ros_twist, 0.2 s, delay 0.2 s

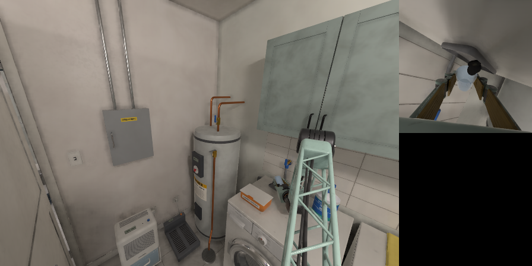R 444 -975 63, 60 -78 -17, 73 62 -29, 55. Base. Camera 55 155 775, 78 -57 -27, -59 -81 0

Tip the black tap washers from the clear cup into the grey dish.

twist: {linear: {x: 0.024, y: -0.016, z: 0.016}, angular: {x: -0.06, y: -0.10, z: 0.00}}
gripper: {position: 0.047}
cmd_vel: {linear: {x: 0.000, y: 0.000}, angular: {z: 0.00}}
